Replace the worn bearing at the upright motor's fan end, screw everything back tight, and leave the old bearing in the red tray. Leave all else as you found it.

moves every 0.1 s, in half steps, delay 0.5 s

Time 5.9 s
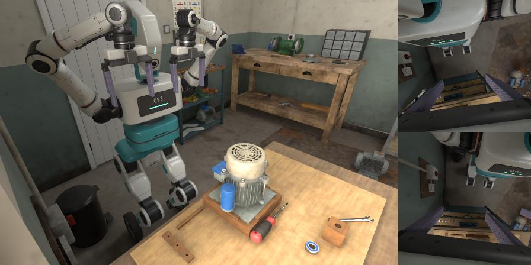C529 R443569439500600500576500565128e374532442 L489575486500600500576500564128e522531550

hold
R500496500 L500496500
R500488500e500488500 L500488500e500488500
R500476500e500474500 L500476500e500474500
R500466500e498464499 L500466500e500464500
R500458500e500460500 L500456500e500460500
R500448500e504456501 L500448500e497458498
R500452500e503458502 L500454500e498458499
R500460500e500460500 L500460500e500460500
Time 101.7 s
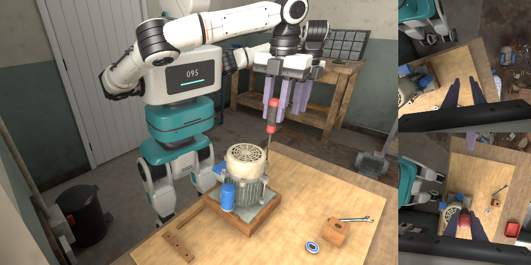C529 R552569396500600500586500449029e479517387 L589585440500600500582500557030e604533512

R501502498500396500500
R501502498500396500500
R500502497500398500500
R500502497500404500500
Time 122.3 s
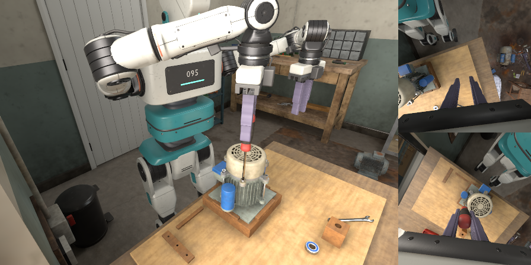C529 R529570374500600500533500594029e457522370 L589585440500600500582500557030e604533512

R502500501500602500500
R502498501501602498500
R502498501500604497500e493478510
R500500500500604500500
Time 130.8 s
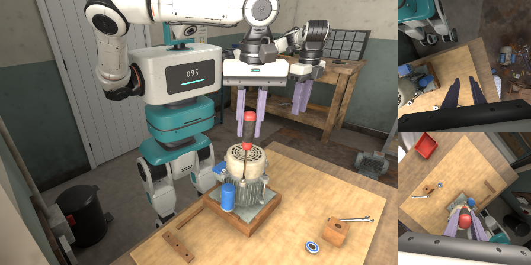C529 R530569373500600500405500530029e456498387 L589585440500600500582500557030e604533512

R503502500500416500500
R503502500500400500500
R501502498501396498500
R500502500501396498500
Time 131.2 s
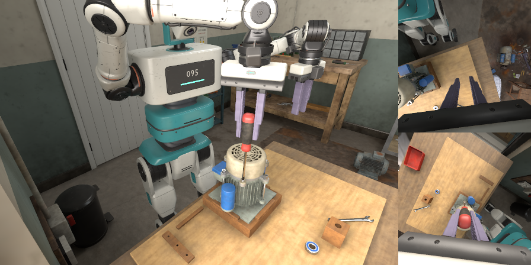C529 R530570373500600500407500537029e456499386 L589585440500600500582500557030e604533512

R502502501500396500500
R502502501500396500500e500516486
R500502500500396500500
R500502500500396500500e498514489
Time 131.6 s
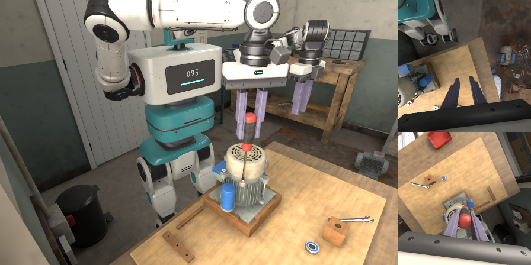C529 R530570373500600500405500468029e455504382 L589585440500600500582500557030e604533512

R500502500500396500500
R500502500500396500500
R500502500500396500500
R500502500502398501500e500516490
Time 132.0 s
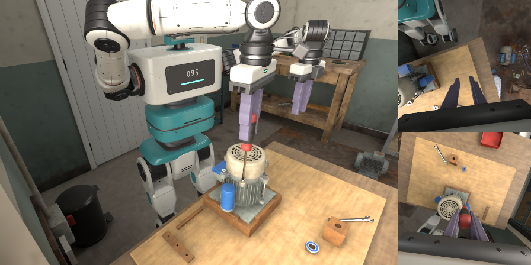C529 R530570374500600499457499410029e455508378 L589585440500600500582500557030e604533512

R500502500500398500500
R500502500500396500500
R500502500500396500500
R498502499500396500500
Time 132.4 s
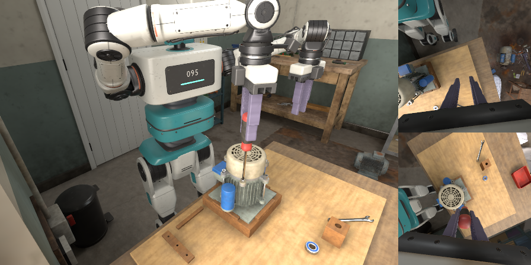C529 R530570374500600500534500406029e455512375 L589585440500600500582500557030e604533512

R498504499500396500500e499514492
R498502499500398500500
R498502499500398500500
R498504499500396500500
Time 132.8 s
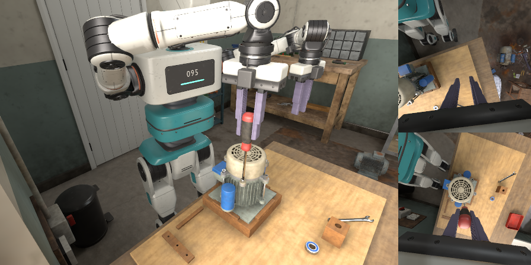C529 R530570374500600500591500458029e456516373 L589585440500600500582500557030e604533512

R500504497500396500500
R501504498500396500500e503512495
R501502498500404500500
R501504498500442500500
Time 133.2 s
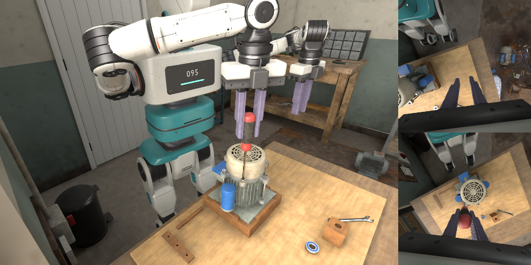C529 R529569374500600500593500536029e456519371 L589585440500600500582500557030e604533512

R500504500500480500500
hold
hold
R501496498
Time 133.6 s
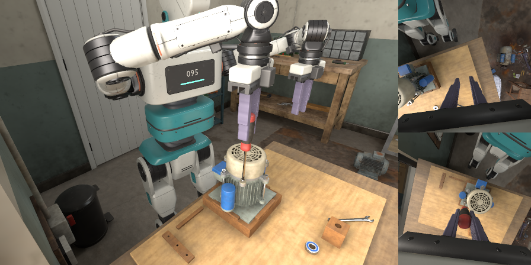C529 R529569374500600500542500591029e457522370 L589585440500600500582500557030e604533512

R501490498500508500500
R502490501500546500500
R500496503500584500500
R500498503500600500500
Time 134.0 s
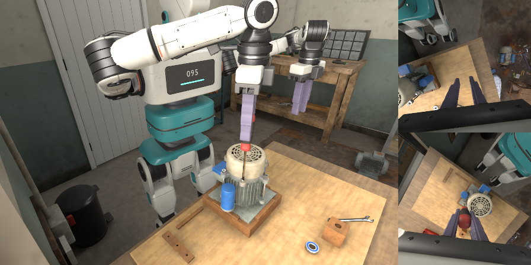C529 R529569374500600500533500594029e457522370 L589585440500600500582500557030e604533512

R500500500500602500500e494480508
R500500500500604500500
R502498501500604500500
R502500501501602498500
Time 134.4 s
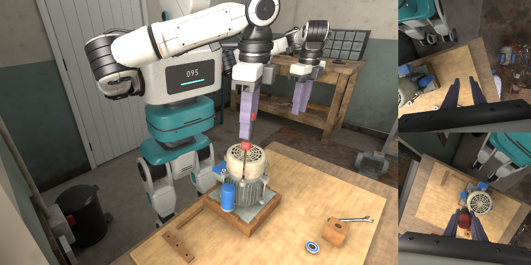C529 R529568374500600500563500578029e457521371 L589585440500600500582500557030e604533512

R502500501501602498500
R500500500500604500500e498480510
R503498500500604500500
R503498500500604500500
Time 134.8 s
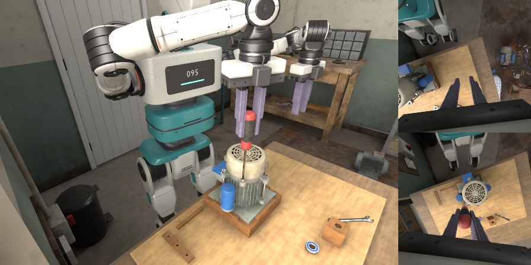C529 R530568374500600500599500510029e456517372 L589585440500600500582500557030e604533512

R501500498500604500500
R501500498500602500500e498478513
R501498498500602500500
R500498500498604499500
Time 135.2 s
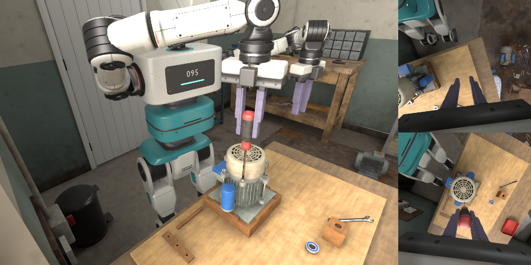C529 R530568374500600500577500436029e456514374 L589585440500600500582500557030e604533512

R498500499498604499500
R498500499500602500500
R500498497500602500500e503480520
R501500498500604500500
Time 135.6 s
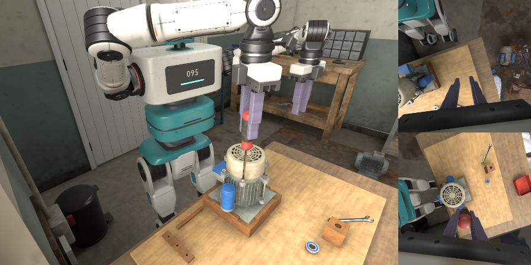C529 R530568374500600500509500400029e456509377 L589585440500600500582500557030e604532512

R500498500500604500500
R498498499500604500500
R498500499500604500500e501476523
R499500502500602500500
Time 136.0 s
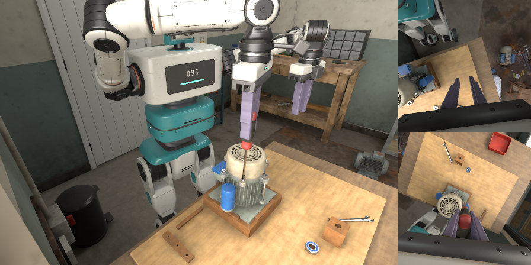C529 R530568373500600500435500424029e455505380 L589585440500600500582500557030e604533512

R499500502500594500500
R498506499500560500500
R498510499
R500508500
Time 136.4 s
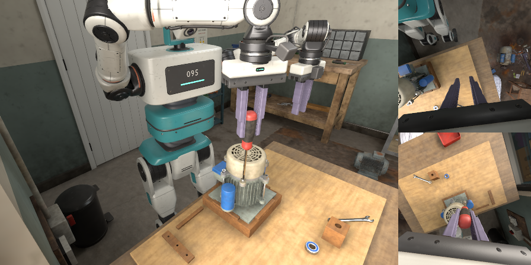C529 R530568373500600500400500494029e456501384 L589585440500600500582500557030e604533512

R500504500500492500500
R501502498500456500500
R503502500500416500500
R503502500500400500500e497518480
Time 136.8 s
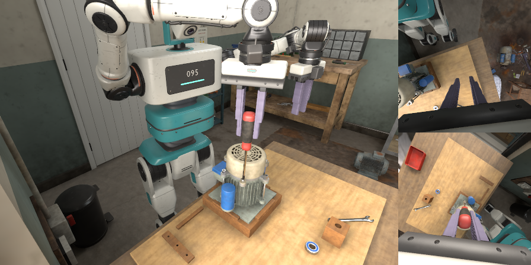C529 R530569373500600500408500539029e456499387 L589585440500600500582500557030e604533512

R500502500501396498500
R500502500501396498500
R502502501500396500500
R502502501500396500500e501520484
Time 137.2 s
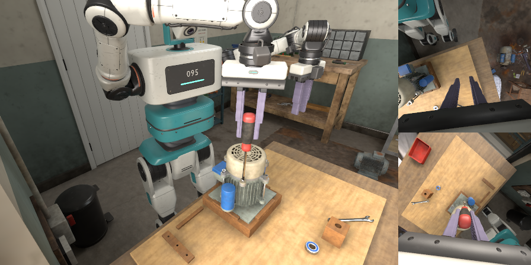C529 R530570373499600500400499507029e456501385 L589585440500600500582500557030e604533512

R500502500500396500500
R500502500500396500500
R500502500500396500500
R500502500500396500500e502518487
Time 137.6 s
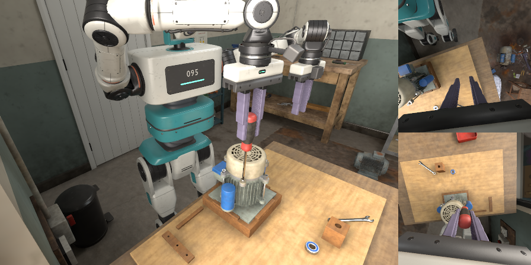C529 R530569373500600500425500434029e455505380 L589585440500600500582500557030e604533512

R500502500500396500500
R500502500500396500500
R500502500500396500500e501516488
R500502500500396500500
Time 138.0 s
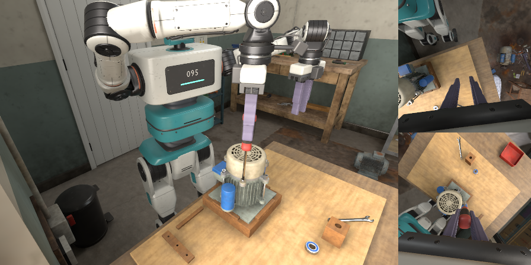C529 R530569374500600499495499400029e455510377 L589585440500600500582500557030e604533512

R500502500500396500500
R498502499500398500500
R498504499500398500500e499514492
R498502499500396500500
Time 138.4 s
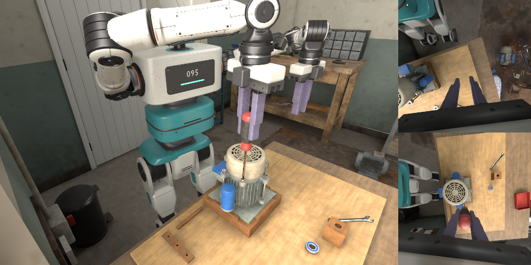C529 R530569374500600500568500427029e456513374 L589584440500600500582500557030e604533512

R498502499500396500500
R500504497500396500500
R500504497500398500500
R501504498500398500500e502512497
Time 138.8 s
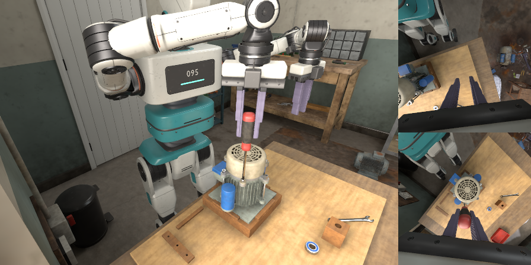C529 R530569374500600500600500497029e456517372 L589585440500600500582500557030e604533512

R501502498500404500500
R500504500500440500500
R500504500500480500500
hold
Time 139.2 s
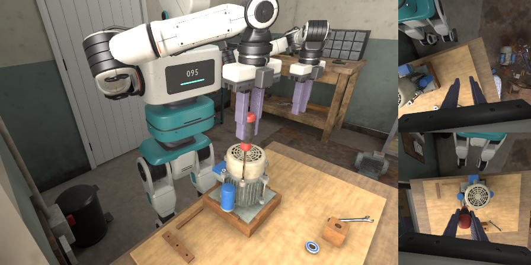C529 R529569374500600500572500569029e457521370 L589585440500600500582500557030e604533512

R500504500500500500500
R500502500
R500496500
R500490500500508500500
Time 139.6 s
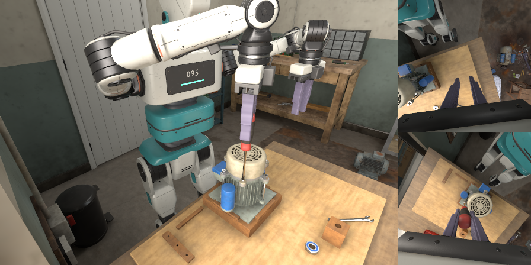C529 R529569374500600500534500594029e457522370 L589585440500600500582500557030e604533512

R502490501500546500500
R502496501500584500500
R502500501500600500500
R502500501500602500500e497480508
R502498501500604500500
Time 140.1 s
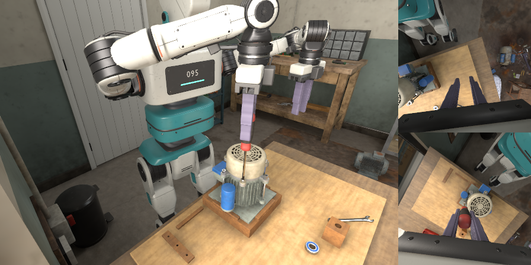C529 R529568374500600500535500594029e457522370 L589585440500600500582500557030e604533512

R502498501500604500500
R500500500500602500500
R502500501501602498500
R502500501501604498500e495478511
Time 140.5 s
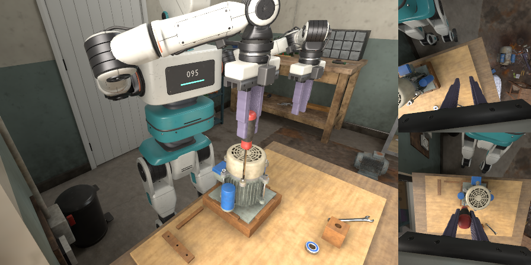C529 R530568374500600500588500548029e457519372 L589585440500600500582500557030e604533512

R500498500500604500500
R501498498500604500500
R501500498500604500500
R501500498500602500500
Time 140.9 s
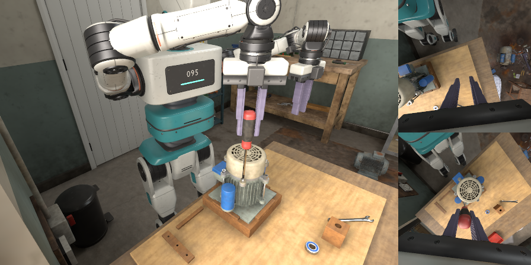C529 R530568374500600500596500471029e456516373 L589585440500600500582500557030e604533512

R501498498500602500500
R501500498500604500500e499478516
R500500500500604500500
R498498499498602499500
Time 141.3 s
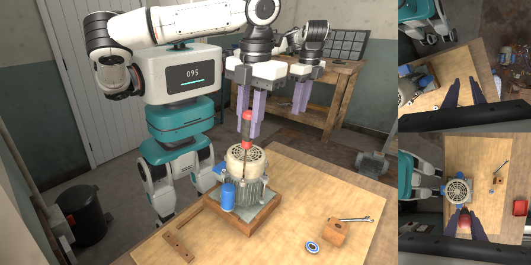C529 R530568374500600500546500411029e456512375 L589585440500600500582500557030e604533512

R498498499500602500500
R498500499500604500500
R498500499500604500500e502478518
R500500500500602500500
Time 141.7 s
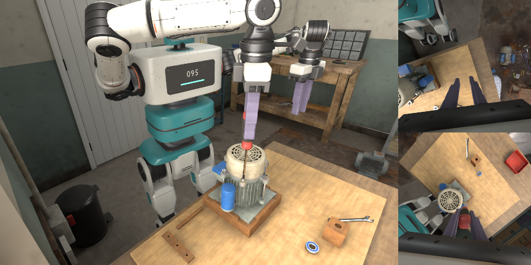C529 R530568373500600500469500405029e455508379 L589585440500600500582500557030e604533512

R500498500500602500500
R498498499500604500500e504478525
R498500499500596500500
R500506500500560500500
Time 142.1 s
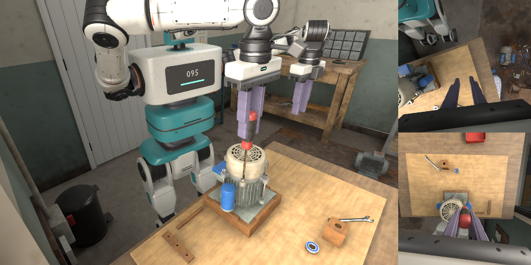C529 R530568373500600500411500455029e455503382 L589585440500600500582500557030e604533512

R499512502
hold
R501504498500492500500
R501502498500456500500
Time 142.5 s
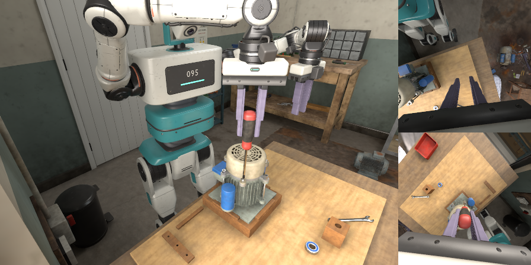C529 R530568373500600500405500530029e455499387 L589585440500600500582500557030e604533512

R501502498500416500500
R503502500500398500500
R501502498500396500500e497518480
R500502500501396498500
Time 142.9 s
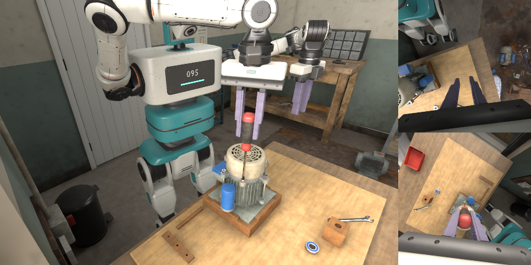C529 R530569373500600500407500537029e456499387 L589585440500600500582500557030e604533512

R500502500501394498500
R502502501500396500500
R502502501500396500500
R502502501500396500500e500518486
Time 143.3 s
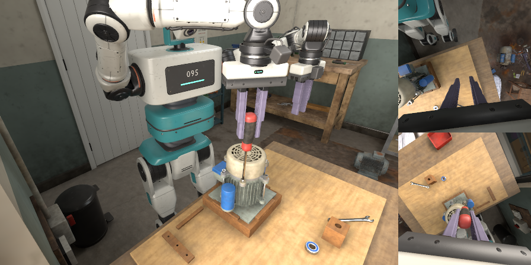C529 R530569373499600500405499468029e456503383 L589585440500600500582500557030e604533512

R500502500500396500500
R500502500500396500500
R500502500500396500500
R500502500500396500500e501516488
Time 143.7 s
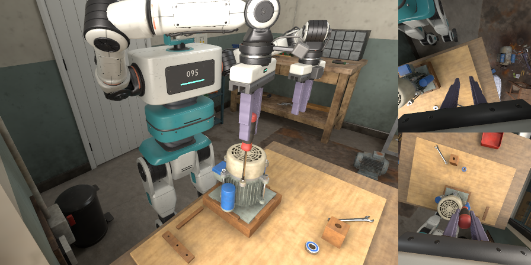C529 R530569374500600500457499410029e455508378 L589585440500600500582500557030e604533512

R500502500500396500500
R500502500500398500500
R498502499500398500500
R498502499500396500500e499516492
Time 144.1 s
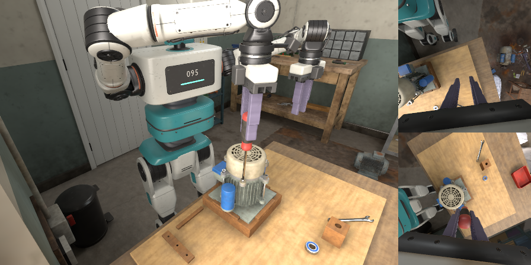C529 R530569374500600499534500406029e456512375 L589585440500600500582500557030e604533512

R498502499500396500500
R498502499500396500500
R498502499500396500500
R498502499500398500500e502512494
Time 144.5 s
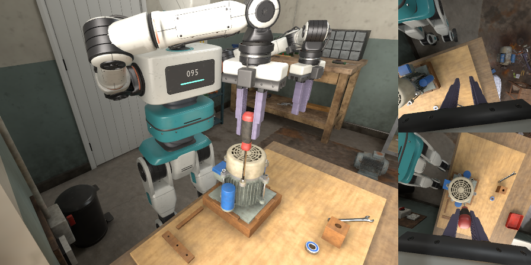C529 R530569374500600500591500458029e456516373 L589585440500600500582500557030e604533512

R500502497500398500500
R500502497500396500500
R501502498500404500500
R501502498500440500500
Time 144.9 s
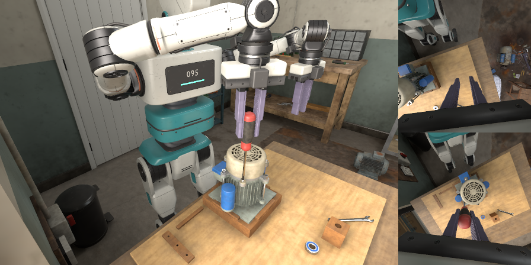C529 R529569374500600500593500536029e456520371 L589585440500600500582500557030e604533512

hold
hold
hold
R500496500
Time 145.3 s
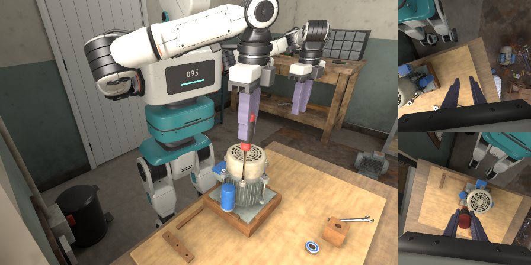C529 R529569374500600500542500591029e457523370 L589585440500600500582500557030e604533512

R500492500500508500500
R502490501500544500500
R500496503500584500500e495480507
R500498503500600500500
R500498500500602500500
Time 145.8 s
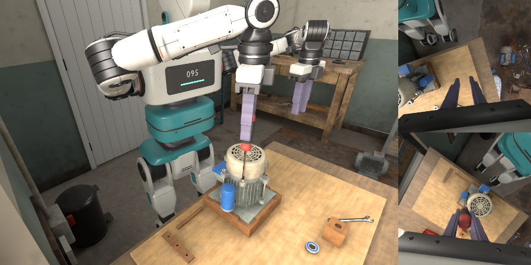C529 R529569374500600500534500594029e457523370 L589585440500600500582500557030e604533512

R501500498500604500500
R502500501500604500500
R502498501500602500500e496480509
R502498501500602500500
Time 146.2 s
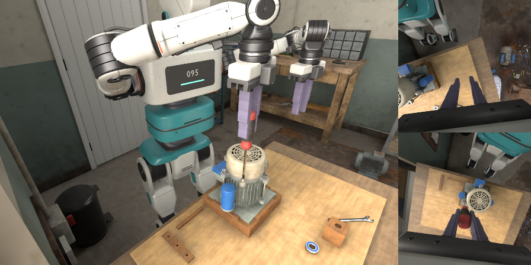C529 R529568374500600500577500564029e457520371 L589585440500600500582500557030e604533512

R502500501498604499500
R501500498498604499500
R501498498501604498500
R500500500501602498500e498480513
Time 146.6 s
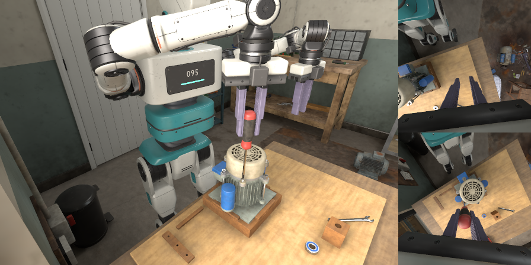C529 R530568374500600500600500491029e456516373 L589585440500600500582500557030e604533512

R501500498500602500500
R501498498500604500500
R501498498500604500500
R498500499500602500500e500478514
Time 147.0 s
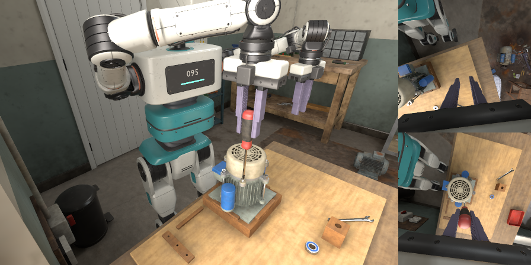C529 R530568374500600500563500422029e456513374 L589585440500600500582500557030e604533512

R498500499500602500500
R500500500500604500500
R501500498500604500500
R500498497500604500500e501476520
